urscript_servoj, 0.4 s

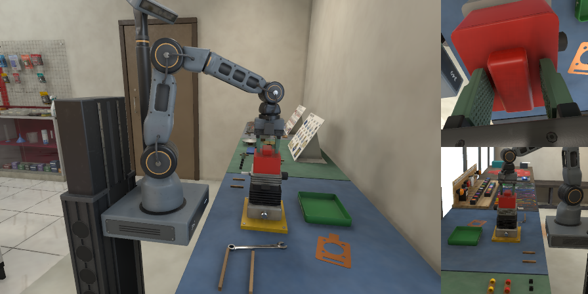R joints -17 0 113 -1 67 -73, 406 104 248, 0 -1 -100, 100 1 0, 50. Torso joints 520. Base. Camera 382 -715 456, -16 96 -25, 99 17 1
servoj([-0.2957, 0.0064, 1.9742, -0.0111, 1.1640, -1.2784])
rq_move(119)
set_torso([0.520])
set_base([0.000, 0.000, 0.0000])

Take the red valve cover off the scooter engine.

servoj([-0.2941, 0.0058, 1.9738, -0.0106, 1.1646, -1.2798])
rq_move(227)
set_base([0.000, 0.000, -0.0001])
